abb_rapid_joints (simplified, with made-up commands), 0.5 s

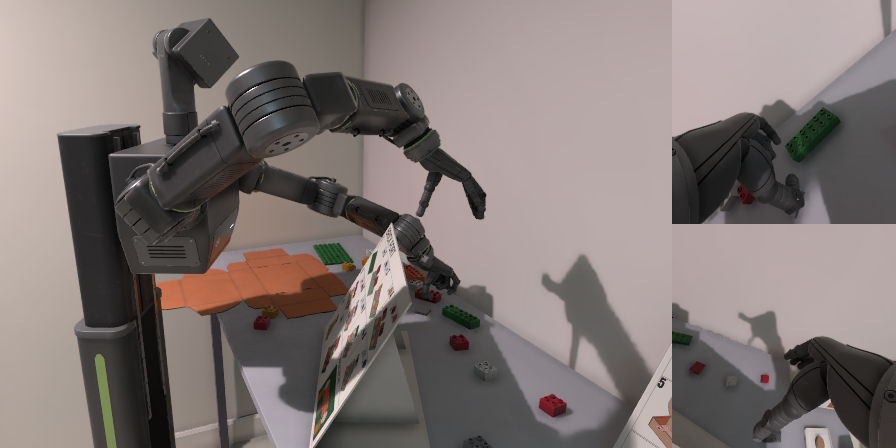R joints 129 34 -114 102 -93 68 -112, 558 -111 343, 0 0 -100, 100 0 0, 81, tips 13 -10 103, 18 89 104, 3 90 105, -11 90 102, -24 88 86. L joints 64 35 -80 90 32 -81 86, 602 175 52, 1 0 -100, -89 -46 -1, 28, tips 13 -11 91, 13 -67 91, 6 -37 62, -8 -34 56, -17 -33 50. Torso joints 694. Base. Camera 390 -997 570, -3 96 -27, 100 3 0
T_ROB_R: MoveAbsJ [129.0,34.3,-113.8,101.7,-93.2,67.5,-112.3], v10, fine, tool0;
T_ROB_R: g_MoveTo 80.6;
T_ROB_R: Set_thumb [12.5,-10.3,103.3];
T_ROB_R: Set_index [17.8,89.0,104.3];
T_ROB_R: Set_middle [3.3,89.6,105.3];
T_ROB_R: Set_ring [-10.6,89.9,102.2];
T_ROB_R: Set_little [-23.7,87.8,85.8];
T_ROB_L: MoveAbsJ [64.4,34.6,-79.6,90.0,31.6,-80.9,86.3], v10, fine, tool0;
T_ROB_L: g_MoveTo 28.4;
T_ROB_L: Set_thumb [13.1,-10.9,90.7];
T_ROB_L: Set_index [12.9,-67.4,91.4];
T_ROB_L: Set_middle [5.6,-36.5,62.4];
T_ROB_L: Set_ring [-8.2,-33.6,55.8];
T_ROB_L: Set_little [-17.5,-32.5,49.9];
Set_torso [694.5];
Set_base [0.0,0.0,0.0];

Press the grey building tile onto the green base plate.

T_ROB_R: MoveAbsJ [129.0,34.2,-113.9,101.8,-93.2,67.4,-112.2], v10, fine, tool0;
T_ROB_L: MoveAbsJ [89.9,26.7,-120.6,85.9,60.4,-81.3,130.8], v400, fine, tool0;
T_ROB_L: Set_thumb [13.0,-10.8,90.6];
T_ROB_L: Set_index [13.4,-67.4,91.4];
T_ROB_L: Set_ring [-8.3,-33.7,55.9];
T_ROB_L: Set_little [-17.2,-32.5,49.7];
Set_base [-0.1,-0.2,0.0];
